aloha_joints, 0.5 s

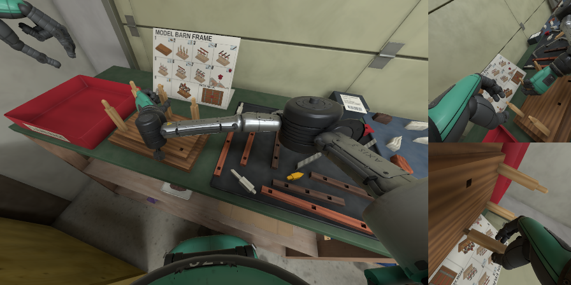R joints 83 5 -94 92 -2 -74 9, 576 132 136, 88 -39 -26, 39 92 -4, 27, tips 13 29 125, 21 71 127, 4 72 127, -10 40 66, -21 39 59. L joints 75 67 -36 84 117 -80 -42, 534 319 302, 18 -30 -94, -48 81 -34, 27, tips 15 -26 125, 24 -68 125, 6 -68 126, -10 -40 66, -21 -39 60. Torso joints 238. Base. Camera 137 -7 443, 62 -6 -78, -8 -100 1
[1.302, 1.173, -0.630, 1.467, 2.048, -1.391, -0.740, 0.28, 0.015, -0.026, 0.125, 0.024, -0.068, 0.125, 0.006, -0.068, 0.126, -0.010, -0.040, 0.066, -0.021, -0.039, 0.060, 1.446, 0.080, -1.642, 1.610, -0.040, -1.288, 0.150, 0.28, 0.013, 0.029, 0.125, 0.021, 0.071, 0.127, 0.004, 0.072, 0.127, -0.010, 0.040, 0.066, -0.021, 0.039, 0.059, 0.238, 0.000, 0.000, 0.000]

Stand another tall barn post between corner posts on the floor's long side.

[1.302, 1.173, -0.630, 1.467, 2.049, -1.391, -0.740, 0.28, 0.016, -0.026, 0.125, 0.024, -0.068, 0.126, 0.006, -0.068, 0.125, -0.010, -0.040, 0.066, -0.021, -0.039, 0.060, 1.499, 0.047, -1.596, 1.595, 0.002, -1.345, 0.132, 0.30, 0.015, 0.025, 0.125, 0.024, 0.069, 0.125, 0.006, 0.069, 0.125, -0.010, 0.040, 0.066, -0.022, 0.039, 0.059, 0.238, 0.000, 0.000, 0.000]
